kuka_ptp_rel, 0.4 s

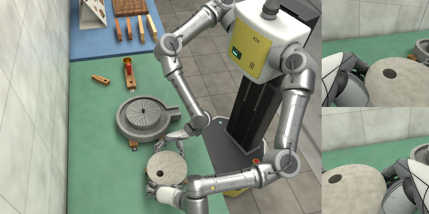R joints 92 6 -102 82 -140 79 -7, 622 155 58, 46 44 -77, 70 -72 0, 104, tips 8 -18 130, 22 118 133, 6 113 136, -11 113 132. L joints 44 45 -33 70 103 -65 -10, 699 250 59, -35 -53 -77, -84 55 0, 104, tips 8 16 131, 21 -117 133, 6 -113 135, -11 -113 131. Torso joints 732. Base. Camera 981 665 1143, -34 -55 -76, -86 51 1

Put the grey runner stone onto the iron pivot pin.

R: PTP_REL {A1 -0.15, A2 -0.97, A3 0.40, A4 -2.60, A5 0.27, A6 -0.98, A7 -1.39}
R: SET_thumb({thumb_x 1.0, thumb_y 6.5, thumb_z 1.4})
R: SET_index({index_x 1.3, index_y -2.8, index_z 0.8})
L: PTP_REL {A1 -0.69, A2 0.88, A3 -1.45, A4 3.15, A5 0.03, A6 2.04, A7 1.94}
L: SET_thumb({thumb_x 0.9, thumb_y -5.3, thumb_z 1.5})
L: SET_index({index_x 2.0, index_y 4.9, index_z 1.7})
